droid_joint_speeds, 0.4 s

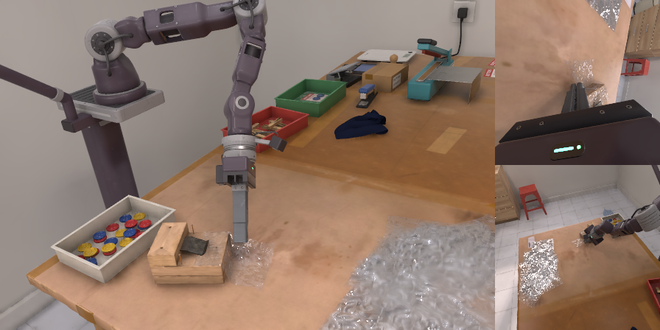R joints -39 82 -44 116 -22 -16 22, 546 -124 38, 30 -53 -79, 39 -68 61, 2. Camera 982 -609 529, -56 68 -46, 80 59 -11

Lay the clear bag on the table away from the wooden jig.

[0.06, -0.17, 0.11, -0.29, -0.16, 0.40, 0.05, 0.99]
